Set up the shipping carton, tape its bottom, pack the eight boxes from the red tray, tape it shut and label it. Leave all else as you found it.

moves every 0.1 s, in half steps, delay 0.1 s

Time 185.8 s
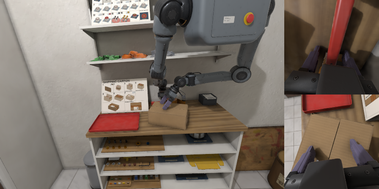C520 R529606479442581497495500600093e647549457 L540633541502600500503500600060e522539463

L502500500500500500460
L502500500500500500464
hold
hold
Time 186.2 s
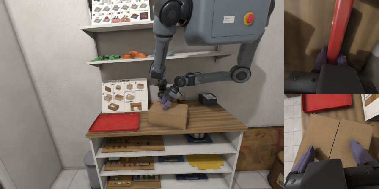C520 R529606479442581497495500600093e647549457 L540633541502600500503500600027e522539463

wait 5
L504500498
hold
hold
hold
L500472498509498512500
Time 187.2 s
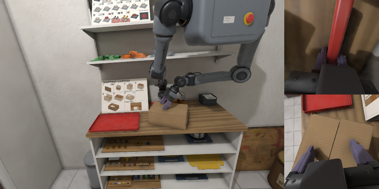C520 R529606479442581497495500600093e647549457 L540633540502600500503500600027e522539463

L498444498517498525500
L504434494521498529500
L508430496521498529500
L512434489519496529500
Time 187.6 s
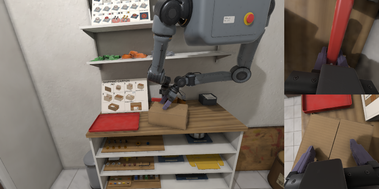C520 R530606479442581497495500600093e647549457 L539624540486598511503490599027e517542455

L509440488517496527500
L487448483519498519500
L461452480523504511500
L425456476526512499500
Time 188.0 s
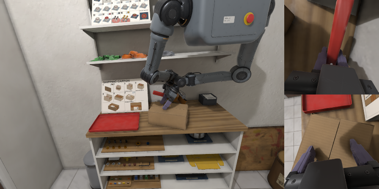C520 R530606479441581497495500600093e647549457 L538609536465590526504473596027e501539451

L399458477529516489500e366452428
L387460473529518487500e360430423
L389458473529520487500e372414422
L389458473529520487500e388402419
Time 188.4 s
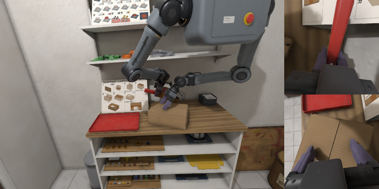C520 R530606479442581497495500600093e647549457 L519601531474585546512455589027e478530439

L387456473529520487500e406396420
L389456473529520487500e424394426
L389456473529520487500e441394433
L389454473529520487500e455400444
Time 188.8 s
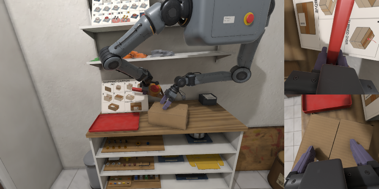C520 R530606479442581497495500600093e647549457 L495592525490574566520436574027e457507422

L387454471531520486500e468410455
L387454471531518486500
L392456469529520487500
L412456464527522487500
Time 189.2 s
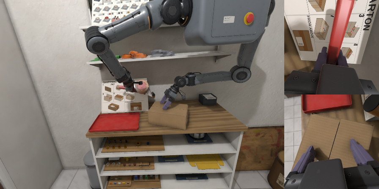C520 R530606479442581497495500600093e647549457 L470582519508557582522419555027e449488412

L440458455523524487500
L485466443519528489500
L527470429516532491500
L564474417512534491500
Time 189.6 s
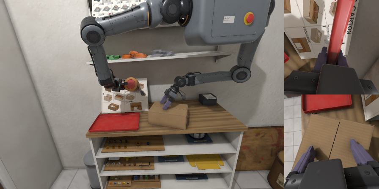C520 R530606479442581497495500600093e647549457 L456573509530540587523409535027e448480408

L588474412508536492500
L600476407508538492500
L602476405508540492500
L602476405508540492500
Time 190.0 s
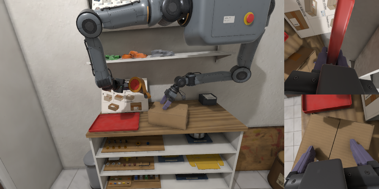C520 R530606479442581497495500600093e647549457 L473567489554533578526406521027e447472406

L600476405508540494500
L600480407508538498500
L602484411510534502500
L608494421517524511500
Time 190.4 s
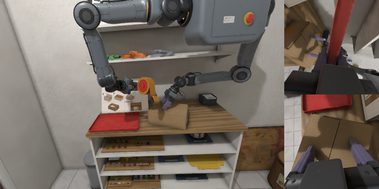C520 R530606479442581497495500600093e647549457 L494562468575527560529404506027e447465406

L613502433523516521500
L615510444529508531500
L618516452534502540500
L620518456536498542500
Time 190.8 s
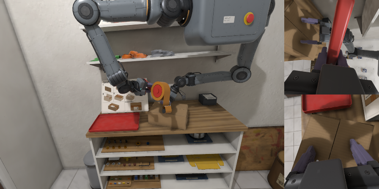C520 R530606479442581497495500600093e647549457 L520563452576530557548414481027e447467405

L618518458538498542500
L616518456538498542500
L616516456538498542500
L616516458538498542500
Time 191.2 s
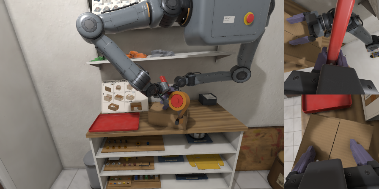C520 R530606479442581497495500600093e647549457 L543567444565534568571441462027e451482398

L616516458538498542500e581616436
L616516458538498542500e599612437
L616514458538498542500e615598438
L616514458538498542500
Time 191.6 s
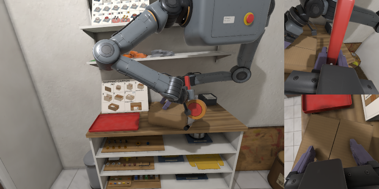C520 R530606479442581497495500600093e647549457 L568571434552531580585482451027e469508383

L616514458538498544500
L616512458538498544500
L616512458538498544500
L612516465538498542500
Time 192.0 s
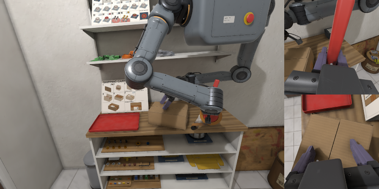C520 R530606479442581497495500600093e647549457 L593574425541520589585527455027e499524371

L603520479536498540500
L581534510530498539500
L556550543522500535500
L530566575516500531500
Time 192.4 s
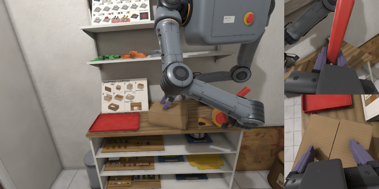C520 R530606479441581497495500600093e647549457 L615580421535506593572562469027e530529368

L514574593511500529500
L509576602511500527500
L509570596509500526500
L507542558505500516500
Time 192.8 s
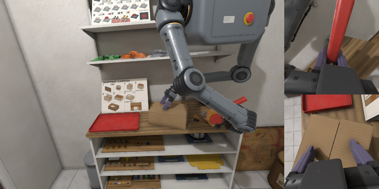C520 R530606479442581497495500600093e647549457 L620597443534503594554581478027e547538384

L503512518
hold
L500498498500500502500
hold
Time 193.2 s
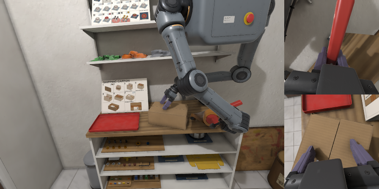C520 R530606479442581497495500600093e647549457 L621601447534504594550584479027e549538385

L500498500502500502500
L490498506502502502500
L479498513502504502500
L471498515504504502500
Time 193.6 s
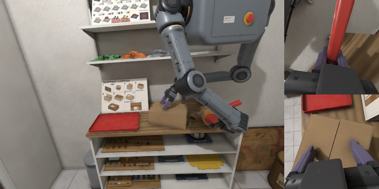C520 R530606479442581497495500600093e647549457 L618601449535503594549584479027e544540386

L477498513504504500500e467512514
L486498509e481508511
L490500504502500506500e492506504
R508516500 L498506500509500520500
